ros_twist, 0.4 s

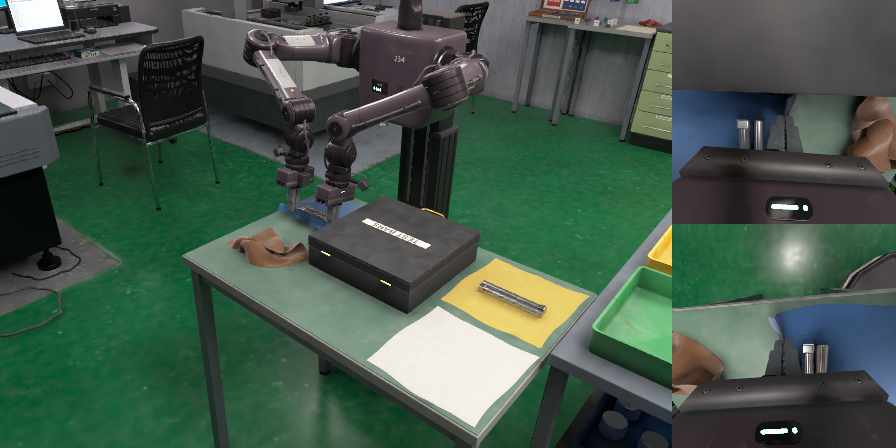R 474 -79 32, 16 0 -99, -99 1 -16, 2. L 477 81 33, 16 0 -99, 99 0 16, 2. Base. Camera 1495 1013 797, -65 -59 -48, -67 74 1

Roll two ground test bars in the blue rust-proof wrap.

right_twist: {linear: {x: -0.031, y: 0.002, z: 0.030}, angular: {x: 0.00, y: -0.36, z: 0.00}}
right_gripper: {position: 0.004}
left_twist: {linear: {x: -0.030, y: -0.001, z: 0.030}, angular: {x: 0.00, y: -0.35, z: 0.00}}
left_gripper: {position: 0.004}
cmd_vel: {linear: {x: 0.000, y: 0.000}, angular: {z: 0.000}}
